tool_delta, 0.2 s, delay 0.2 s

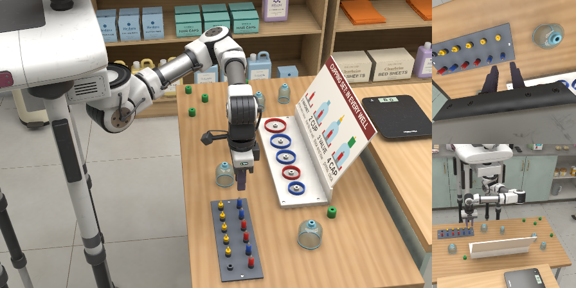R 48 893 995, 0 100 0, -10 0 100, 26. Base. Camera 991, -1 61 79, 100 2 0

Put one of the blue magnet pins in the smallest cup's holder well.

R500500520500500500500
